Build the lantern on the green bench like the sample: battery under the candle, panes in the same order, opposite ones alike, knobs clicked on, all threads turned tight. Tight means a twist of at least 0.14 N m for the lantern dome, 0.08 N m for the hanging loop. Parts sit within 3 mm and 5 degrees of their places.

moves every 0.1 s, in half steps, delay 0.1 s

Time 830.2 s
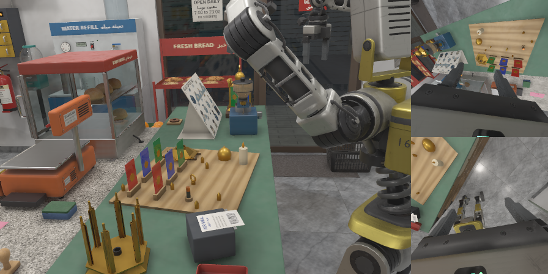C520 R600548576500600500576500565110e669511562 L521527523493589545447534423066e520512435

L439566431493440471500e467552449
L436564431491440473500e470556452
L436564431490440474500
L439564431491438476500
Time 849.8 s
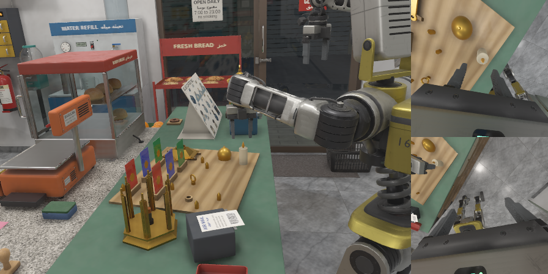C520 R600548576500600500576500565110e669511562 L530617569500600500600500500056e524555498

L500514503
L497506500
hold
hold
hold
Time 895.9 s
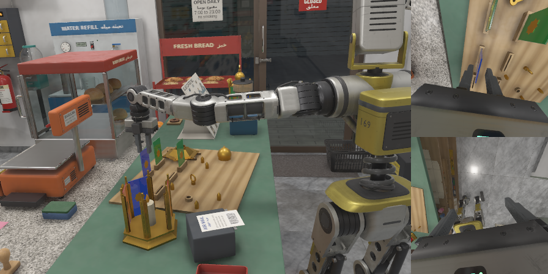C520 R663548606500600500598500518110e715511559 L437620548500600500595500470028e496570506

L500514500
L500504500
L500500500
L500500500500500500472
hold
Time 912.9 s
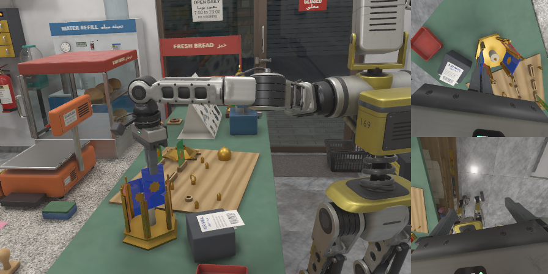C520 R663548606500600500598500518110e715511559 L460597453500600500446500584002e532545443

L500568500
L500562500
L501556501
L501540501
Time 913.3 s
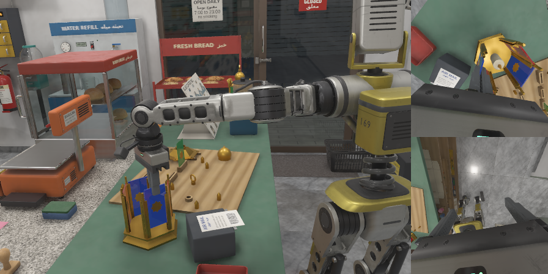C520 R663548606500600500598500518110e715511559 L460612452500600500446500584002e531551441

L500522500
L500510500
hold
hold
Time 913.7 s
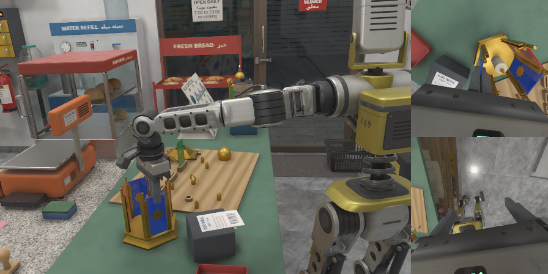C520 R663548606499600500598501518110e716511559 L460617452500600500446500584002e531552441

L500502500
L500492500
L500482500
L501472501e504496499
L500470500
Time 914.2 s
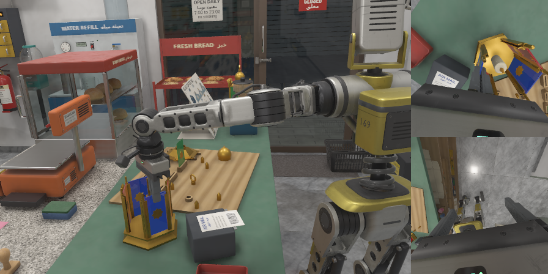C520 R663548606500600500598500518110e715511559 L460616453500600500446500584002e531552441

L500474500
L500474500
L500474500
L500474500
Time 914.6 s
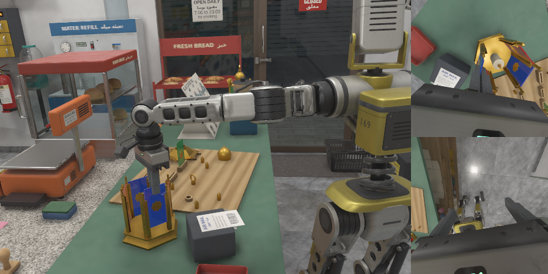C520 R663548606500600500598500518110e715511559 L460609453500600500446500584002e531550441

L500474500
L500474500
L500474500
L500474500
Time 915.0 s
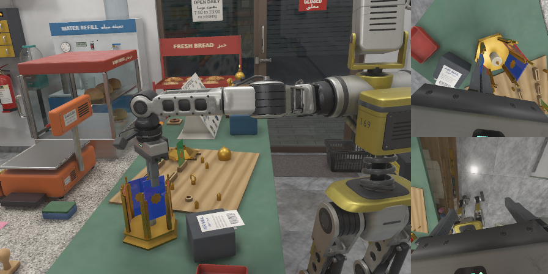C520 R663548606500600500598500518110e715511559 L460603453500600500446500584002e532547442

L500474500
L500474500
L501474501
L500474500
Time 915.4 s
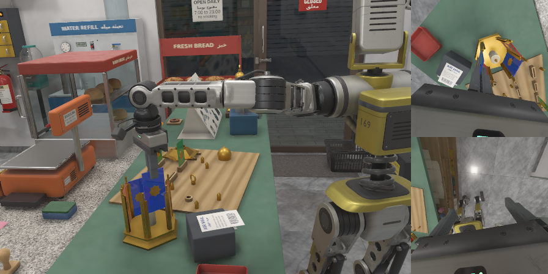C520 R663548606500600500598500518110e715511559 L460598453500600500446500584002e532545443

L500474500
L500474500
L500474500
L500474500
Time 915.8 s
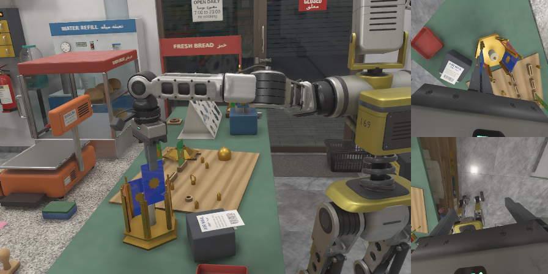C520 R663548606500600500598500518110e715511559 L460592453500600500446500584002e532542444

L501474501
L500474500
L500474500
L500476500
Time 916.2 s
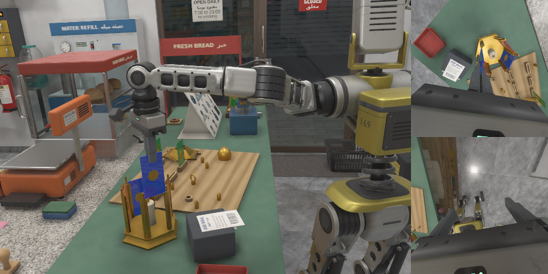C520 R663548606500600500598500518110e715511559 L460586453500600500446500584002e532539445

L500480500
L500488500e499502501
hold
hold
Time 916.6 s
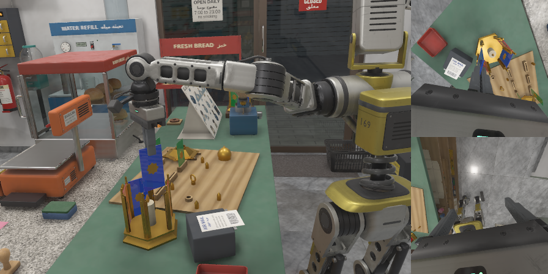C520 R663548606500600500598500518110e715511559 L460582453500600500446500584002e531538446

hold
hold
L500506500
L500512500
L500516500
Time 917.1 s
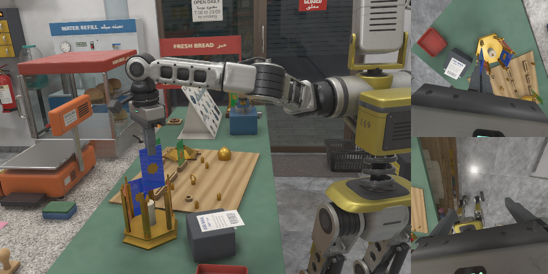C520 R663548606500600500598500518110e715511559 L460582453500600500446500584002e531539446

L500516500
L500516500
L500516500
L500516500
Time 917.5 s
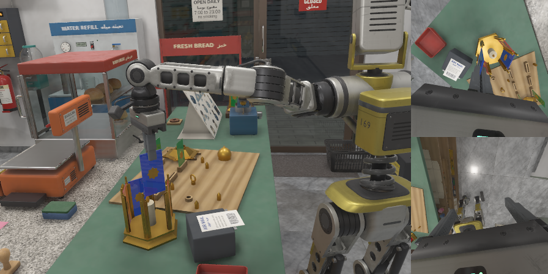C520 R663548606500600500598500518110e715511559 L460586453500600500446500584002e531540445

L500514500
L500514500
L500512500
L500508500
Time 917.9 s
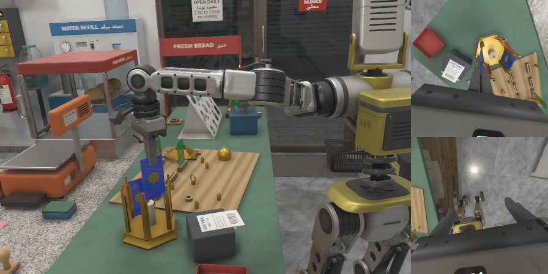C520 R663548606500600500598500518110e715511559 L460589453500600500446500584002e532541444

hold
hold
hold
L500516500
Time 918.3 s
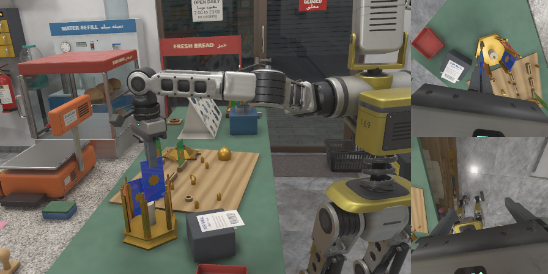C520 R663548606500600500598500518110e715511559 L460590453500600500446500584002e532542444

L500532500
L500550500
L500562500
L500568500
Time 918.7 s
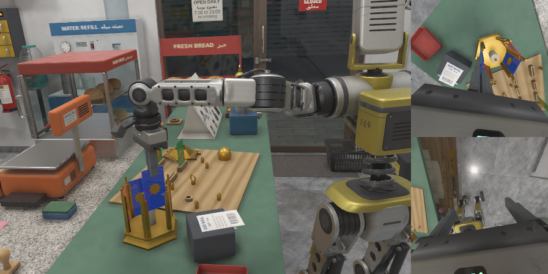C520 R663548606500600500598500518110e715511559 L460599453500600500446500584002e532544443

L500568503e498532491
L501558501e499528493
L500544500e499522496
L500530500
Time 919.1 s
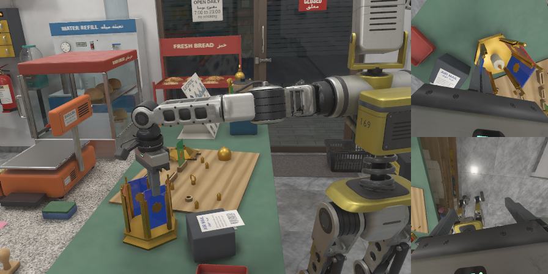C520 R663548606500600500598500518110e715511559 L460612453500600500446500584002e531550441

L500520500
hold
hold
hold
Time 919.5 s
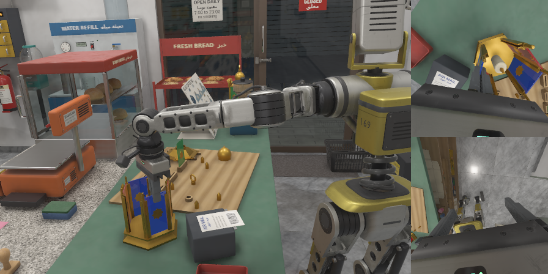C520 R663548606500600500598500518110e715511559 L460616453500600500446500584002e531553441

L500502500
L500504500
L499506501
L499508501
L500508500
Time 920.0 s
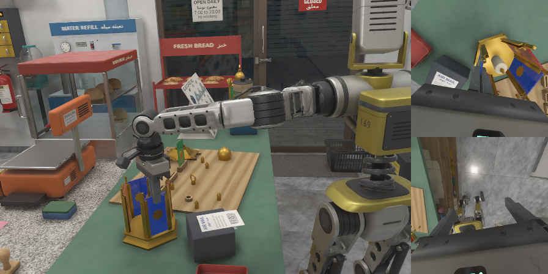C520 R663548606500600500598500518110e715511559 L460617453500600500446500584002e531553441

L500512500
L499502501
hold
hold
hold
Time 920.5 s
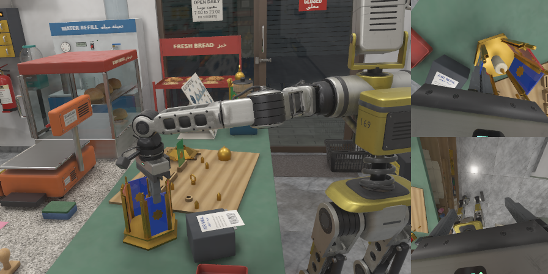C520 R663548606500600500598500518110e715511559 L460617453500600500446500584002e531553441

hold
hold
L500502500500500500514
hold
L500500500
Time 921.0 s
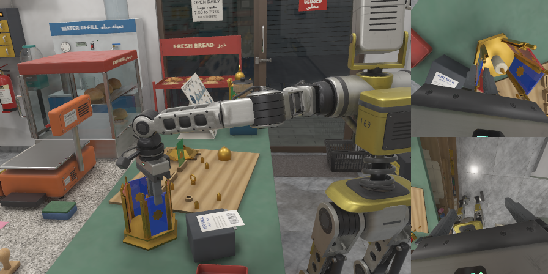C520 R663548606500600500598500518110e715511559 L460617453500600500446500584016e531553441

hold
L500496500
L500482500
L500464503500502500500
L502444514500510500500
